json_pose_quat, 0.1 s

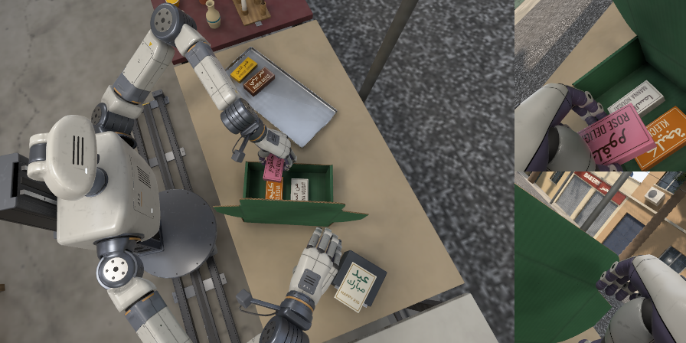R 562 -273 284, 35 43 -83, 52 65 56, 64, tips 15 7 124, 21 86 126, 4 87 125, -12 87 122, -27 89 109. L 534 -1 136, -5 -13 -99, -93 37 0, 50, tips 15 -12 124, 24 -77 126, 7 -77 125, -10 -43 56, -22 -42 51. Base. Camera 452 -320 1029, 2 32 -95, 98 -20 -4
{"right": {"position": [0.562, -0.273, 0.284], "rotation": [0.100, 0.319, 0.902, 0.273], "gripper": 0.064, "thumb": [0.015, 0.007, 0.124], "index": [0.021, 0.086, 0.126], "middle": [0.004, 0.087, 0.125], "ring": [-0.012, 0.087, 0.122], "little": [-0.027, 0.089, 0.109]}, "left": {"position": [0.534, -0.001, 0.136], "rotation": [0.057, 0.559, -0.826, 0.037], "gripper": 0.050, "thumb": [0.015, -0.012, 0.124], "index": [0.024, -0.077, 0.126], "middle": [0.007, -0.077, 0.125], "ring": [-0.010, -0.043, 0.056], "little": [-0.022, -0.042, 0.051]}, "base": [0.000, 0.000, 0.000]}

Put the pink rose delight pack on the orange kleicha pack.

{"right": {"rotation": [0.100, 0.320, 0.902, 0.274], "gripper": 0.065, "ring": [-0.012, 0.088, 0.122], "little": [-0.028, 0.089, 0.109]}, "left": {"position": [0.521, -0.051, 0.122], "rotation": [0.054, 0.601, -0.796, 0.040], "gripper": 0.035, "thumb": [0.016, -0.026, 0.123], "index": [0.024, -0.071, 0.125], "middle": [0.006, -0.071, 0.124]}}
